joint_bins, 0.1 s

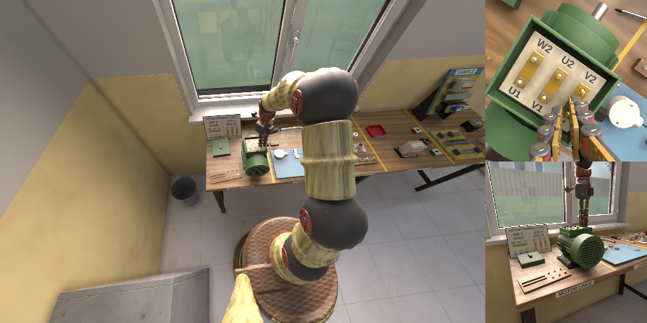R joints -1 15 30 90 0 45 144, 599 12 205, -1 0 -100, 60 -80 -1, 7. Torso joints 254. Camera 46 185 950, 51 -6 -86, -11 -99 0

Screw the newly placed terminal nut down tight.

128 128 128 128 129 129 128 41 128
